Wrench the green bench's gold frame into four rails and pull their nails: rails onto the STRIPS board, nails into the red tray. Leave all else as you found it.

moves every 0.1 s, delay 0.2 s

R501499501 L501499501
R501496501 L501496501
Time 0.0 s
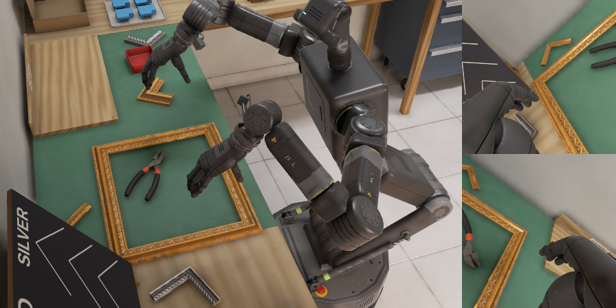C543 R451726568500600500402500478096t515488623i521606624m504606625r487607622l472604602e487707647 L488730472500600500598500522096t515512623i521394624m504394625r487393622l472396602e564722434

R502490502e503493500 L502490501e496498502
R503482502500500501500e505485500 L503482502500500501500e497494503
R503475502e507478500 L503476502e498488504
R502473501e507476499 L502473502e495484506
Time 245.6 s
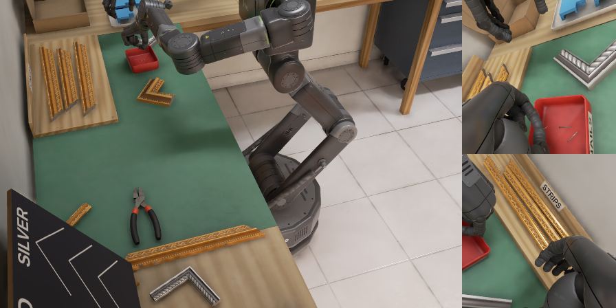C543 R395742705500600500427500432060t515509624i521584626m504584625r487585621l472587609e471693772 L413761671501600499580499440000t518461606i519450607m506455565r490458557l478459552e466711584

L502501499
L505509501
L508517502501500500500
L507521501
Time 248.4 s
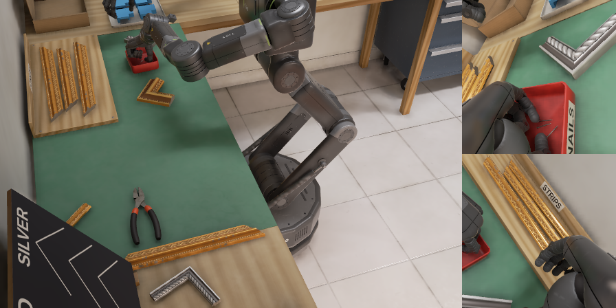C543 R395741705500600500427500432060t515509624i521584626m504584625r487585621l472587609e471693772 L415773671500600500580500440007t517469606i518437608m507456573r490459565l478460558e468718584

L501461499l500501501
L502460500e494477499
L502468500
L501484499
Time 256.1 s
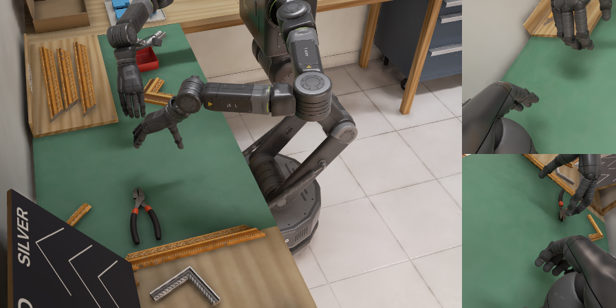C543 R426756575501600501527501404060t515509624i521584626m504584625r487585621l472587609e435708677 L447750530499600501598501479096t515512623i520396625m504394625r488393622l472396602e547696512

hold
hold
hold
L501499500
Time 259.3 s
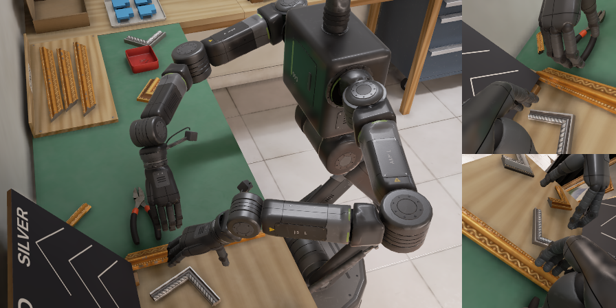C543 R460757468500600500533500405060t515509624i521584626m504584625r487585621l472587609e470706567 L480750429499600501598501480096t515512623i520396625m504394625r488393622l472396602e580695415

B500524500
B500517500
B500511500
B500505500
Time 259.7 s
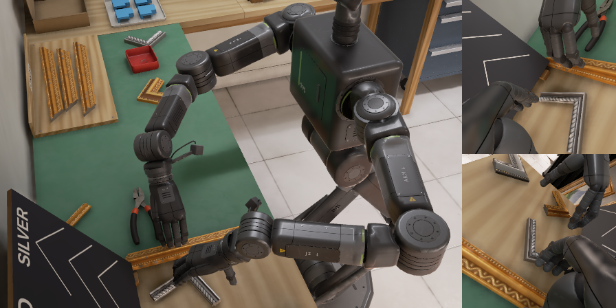C543 R464757456500600500533500406060t515509624i521584626m504584625r487585621l472587609e474706554 L484750418499600501598501480096t515512623i520396625m504394625r488393622l472396602e584695402

hold
hold
hold
hold
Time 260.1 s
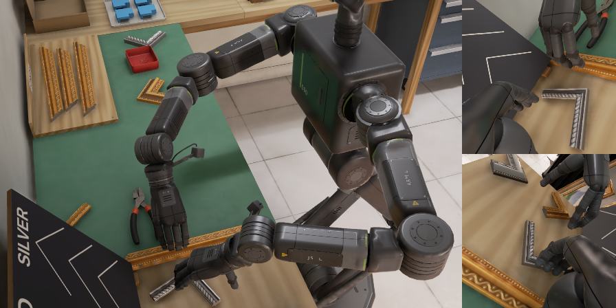C543 R464757455500600500533500406060t515509624i521584626m504584625r487585621l472587609e474706551 L484750416499600500598501480096t515512623i520396625m504394625r488393622l472396602e585695399

hold
hold
hold
hold
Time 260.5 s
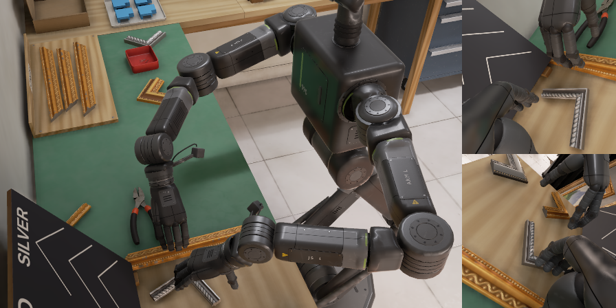C543 R465757454500600500533500406060t515509624i521584626m504584625r487585621l472587609e475706551 L484750416499600501598501480096t515512623i520396625m504394625r488393622l472396602e585695399

hold
hold
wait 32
R499510502500501500500
R498521503
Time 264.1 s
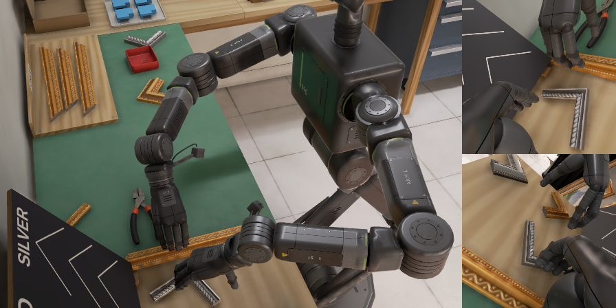C543 R465757454500600500533500406060t515509624i521584626m504584625r487585621l472587609e475706551 L484750416499600501598501480096t515512623i520396625m504394625r488393622l472396602e585695399

R498527504500501501500
R498525503500502501500
R499524503
R501521502
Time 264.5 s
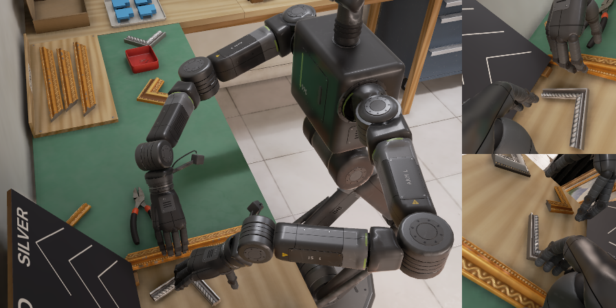C543 R464764455500600500532500405060t515509624i521584626m504584625r487585621l472587609e476711551 L484750416499600501598501480096t515512623i520396625m504394625r488393622l472396602e585695399

R501513501
R501504501
hold
hold
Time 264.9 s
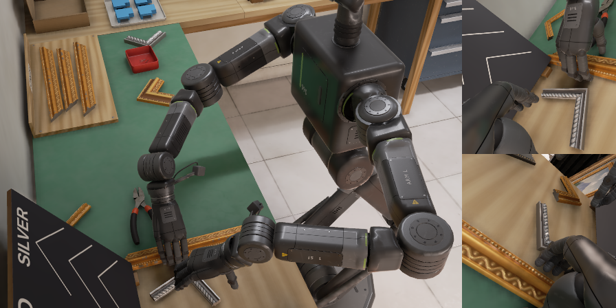C543 R464773455500600500530500405060t515509624i521584626m504584625r487585621l472587609e478715550 L484750416499600501598501480096t515512623i520396625m504394625r488393622l472396602e585695399

hold
hold
R500499502m501501500
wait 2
R500499501
hold
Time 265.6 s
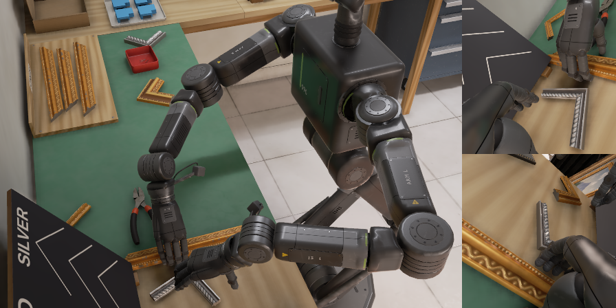C543 R463773456500600500530500405060t515509624i521584626m505585625r487585621l472587609e477715551 L484750416499600501598501480096t515512623i520396625m504394625r488393622l472396602e585695399

Rm499500500
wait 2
R501500501t500504500i500497500m500496500r500496500l500496500
Rt500505500i500495500m500495500r500495500l500495500
Rt500505500m500495500r500495500l500496500
Rt500504500i500495500m500495500r500495500l500496500
Rt500504500i500495500m500495500r500495500l500496500
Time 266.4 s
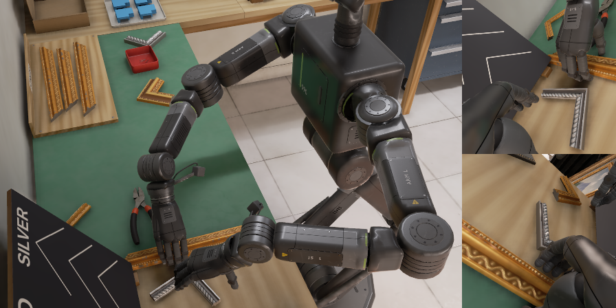C543 R463773455500600500530500405055t515512624i521582626m504582625r487582621l472583609e478715550 L484750416499600501598501480096t515512623i520396625m504394625r488393622l472396602e585695399

Rt500504500i500495500m500495500r500495500l500496500
Rt500504500i500495500m500495500r500495500l500496500
Rt500499500i500494500m500499500r500495500l500496500
Ri500494500m500501500r500501500l500496500
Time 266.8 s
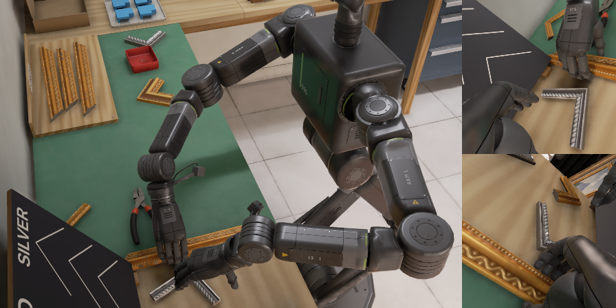C543 R463773455500600500530500405046t515517625i521579626m504576625r487576622l472578609e478715550 L484750416499600501598501480096t515512623i520396625m504394625r488393622l472396602e585695399

Ri500494500r500501500l500495500
Ri500494500l500495500
Rt500508499i500495499m500498499r500499500l500498500
Rt501524495i499488497m500493498r500497499
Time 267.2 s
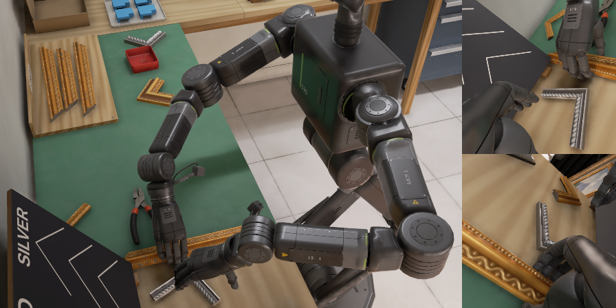C543 R463773455500600500530500405045t515515625i521575626m504576625r487575622l472573609e478715550 L484750416499600501598501480096t515512623i520396625m504394625r488393622l472396602e585695399

Rt503537489i499481494m500490497r500495499
Rt504539487i499477493m500490497r500495499
Rt504539487i500476493m501488497l501499500
R500500502r501495499
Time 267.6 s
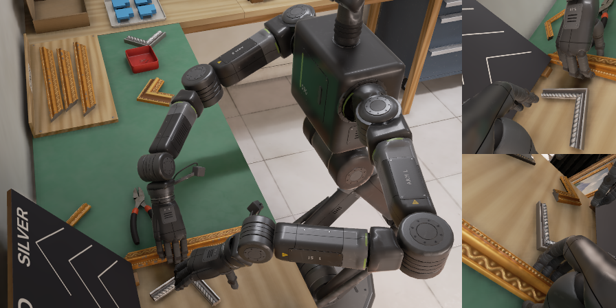C543 R463773455500600500530500405040t515519624i521574625m504574625r487574621l472570609e478715550 L484750416499600501598501480096t515512623i520396625m504394625r488393622l472396602e585695399

Rt503538487
hold
hold
hold
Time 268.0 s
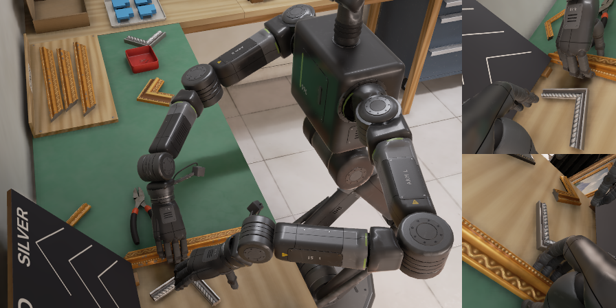C543 R463773455500600500530500405040t516519624i522574625m504574625r488573621l473569609e478715551 L484750416499600501598501480096t515512623i520396625m504394625r488393622l472396602e585695399

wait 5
R501494502
R501485502
R500472501e494484501
R500464504499500500500e491480506 L499499504
R495464516498504502500e484481523 L487501513500496501500
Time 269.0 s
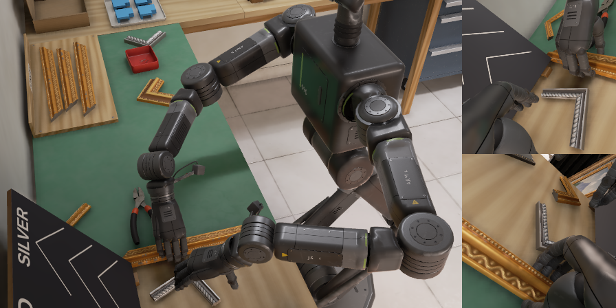C543 R463771456500600500530501405040t516519624i522573625m504574625r488573621l473569609e477714551 L484750416499600501598501480096t515512623i520396625m504394625r488393622l472396602e585695399

R489469531497509503500i498476493r500497500e479484542 L473504525500493503500
R482477549497515504500 L462506535499490504500
R478482560496518506500 L456507541499489504500
R477484564496519506500 L455508542499488504500
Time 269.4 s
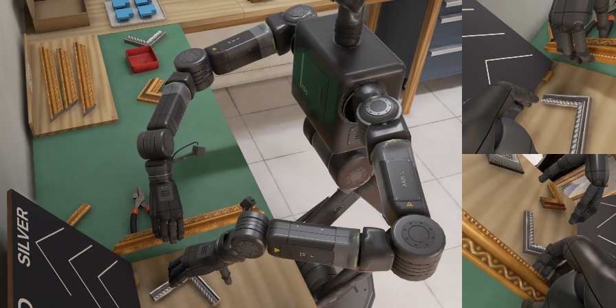C543 R461758461497600498524499403040t516519624i522574625m505574625r488569620l473569609e470707561 L479751420498600501599502485096t515512623i520396625m504394625r488393622l472396602e579697399

R478484564495519506500 L455508541499488505500
R478484564496520506500e502489567 L455508540500488506500
R478485563496520506500e508491563 L455508540500488505500
R478485563496519506500e513493559 L454508540499488505500
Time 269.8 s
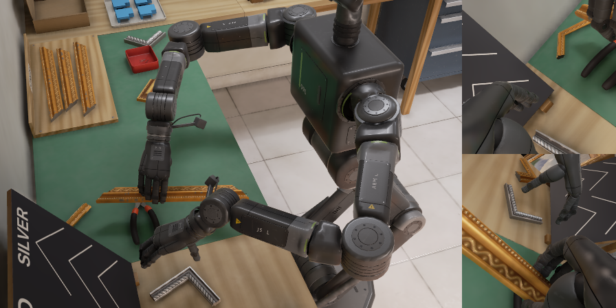C543 R450751487487599494497494400040t516519624i521574625m504574625r488569621l473569609e465702592 L460755437492600499600508502096t515512623i520396625m504394625r488393622l472396602e559704403

R477485564496519506500 L454508542499488505500
R477485564496520506500 L455509542499487505500e449515540
R477485563496520507500 L457507538499488505500e454511542
R477484563496520507500 L473504524
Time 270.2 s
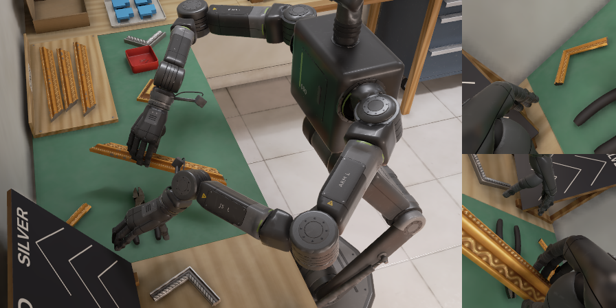C543 R440745514476597493470486406040t516519624i521574625m504574625r488569621l473569609e471699618 L440759454486599496597515519096t515512623i520396625m504394625r488393622l472396602e537712415

R477485562496519506500 L492502508500497501500
R477484561496519506500t501538486r500497500
R479484557496519507500
R480482548496520507500
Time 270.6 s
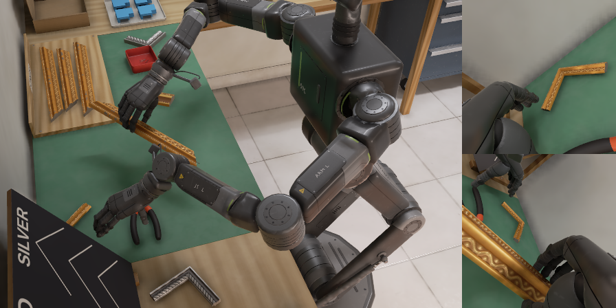C543 R430739541465593496446476419040t516519624i521574625m504574625r488569621l473569609e483698638 L428761465482598494594519529096t515512623i520396625m504394625r488393622l472396602e524715427

R483481535496517509500t502538487m500488496r501495499
R490483519497507517500
R496486507498496525500 L501499499
R501488498499490529500
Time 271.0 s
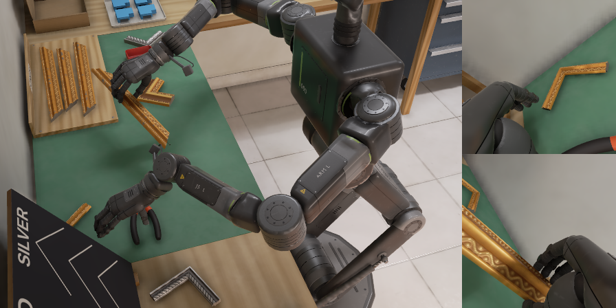C543 R421732562454589501430464438040t515519624i521574625m504574625r488569621l473569609e493697649 L428761465482598494594519530096t515512623i520396625m504394625r488393622l472396602e524715427

R503487493500489530500e512508508
R503487489500489530500
R502486486500489530500
R502487484500490529500e504530496
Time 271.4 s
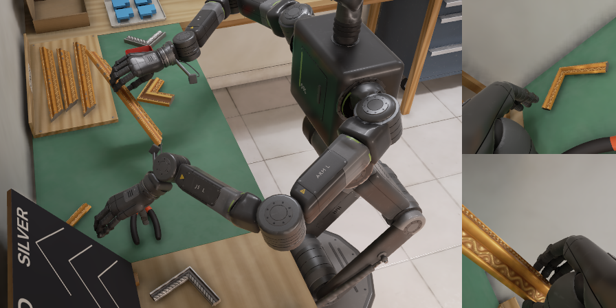C543 R419726563424565493455440434039t515519624i521574625m504573625r488568621l473569609e499700654 L428761465482598494594519530096t515512623i520396625m504394625r488393622l472396602e524715427

R502486484499490529500e504536493
R502487485499490528500e503534491
R501486486500491528500e499527489
R502490488500493523500e496518490
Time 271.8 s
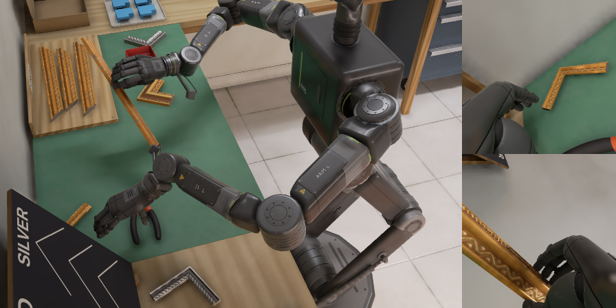C543 R418719556406529480493429430039t514519624i521574626m504572624r488565621l473569609e501711652 L428762465482598494594519530096t515512623i520396625m504394625r488393622l472396602e524715427

R502494492500496512500
R502496496500498504500
hold
R502498500
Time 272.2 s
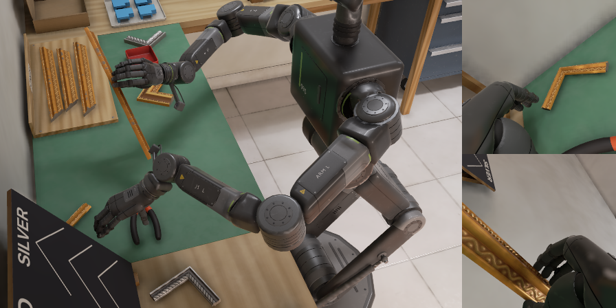C543 R418715552404500471521431431039t514519624i521574626m504572624r488565620l473569609e500719649 L428762465482598494594519530096t515512623i520396625m504394625r488393622l472396602e524715427

Rt504538487i499475493m500490498
hold
hold
R502498498
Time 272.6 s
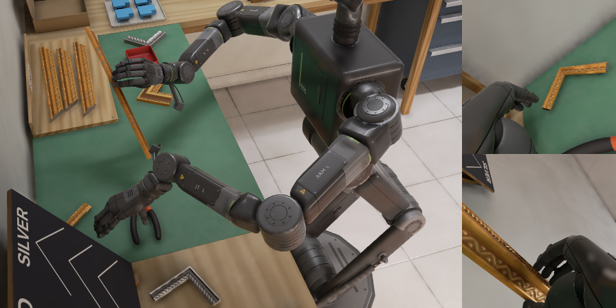C543 R418715552405500470522431431039t514520624i521574626m504572624r488565620l473569609e500718649 L428761465482598494594519530096t515512623i520396625m504394625r488393622l472396602e524715427

R503498497
hold
hold
hold
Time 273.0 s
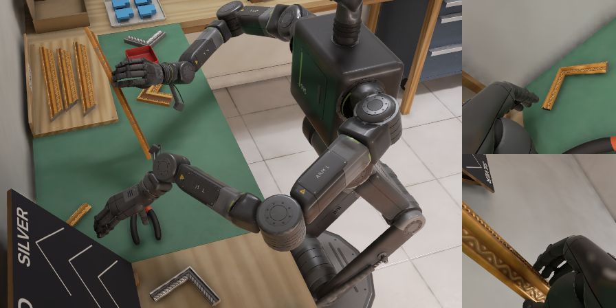C543 R418714551405500470522431431039t514520624i521574626m504572624r488565620l473569609e500719649 L428761465482598494594519530096t515512623i520396625m504394625r488393622l472396602e524715427

hold
hold
Rt505538486r500498500
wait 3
Rt504537487i499474492r499500500
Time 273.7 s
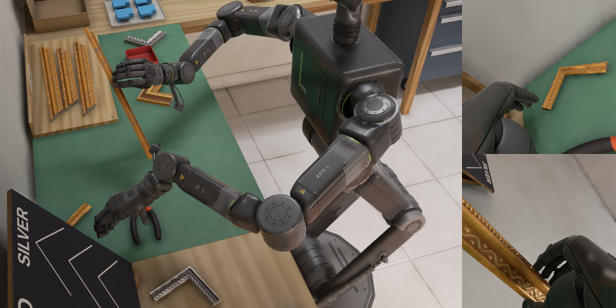C543 R419715551405500470522431431038t515520624i521575626m504572625r488564621l473569609e500719649 L428761465482598494594519530096t515512623i520396625m504394625r488393622l472396602e524715427

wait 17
Rt503536487
hold
hold
hold
hold
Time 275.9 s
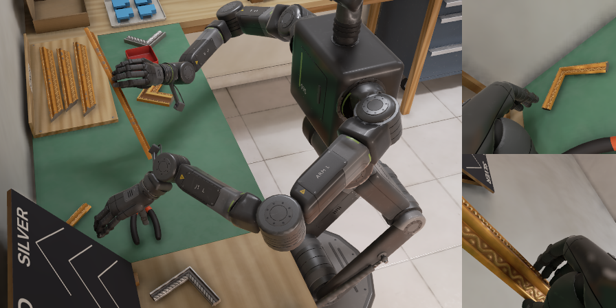C543 R419715551405500470522431431038t515520624i521575626m503572625r487564621l473569609e500719649 L428761465482598494594519530096t515512623i520396625m504394625r488393622l472396602e524715427

hold
hold
hold
hold
hold
hold
hold
hold
hold
hold
hold
Rt502536487
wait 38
Rt504536488m501490498r500499500
hold
hold
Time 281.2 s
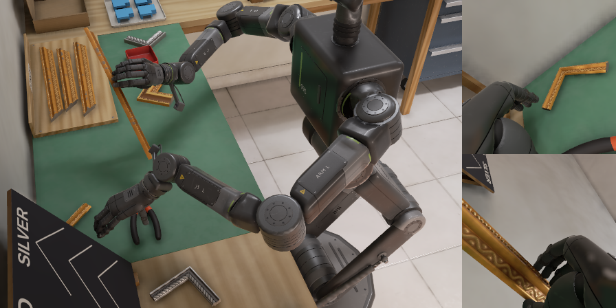C543 R419715551405500470522431431038t515520624i521575626m503572625r487565621l473569609e500719649 L428761465482598494594519530096t515512623i520396625m504394625r488393622l472396602e524715427

Rr500502501
hold
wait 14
R504503503501504491500e506502503
R507508505503507482500e509499507
